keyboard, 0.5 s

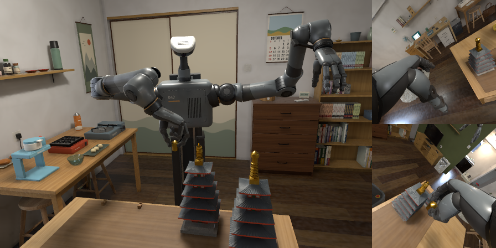R -55 299 812, -1 100 1, 99 1 12, 16, tips 17 33 122, 25 66 124, 6 64 124, -14 43 56. L 480 136 892, -1 100 0, 2 0 100, 96, tips 17 13 122, 29 -106 123, 6 -107 125, -18 -107 121. Base. Camera 681, -1 28 96, 100 4 0

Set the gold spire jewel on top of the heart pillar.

R> d77 r16 w51 q10 x15
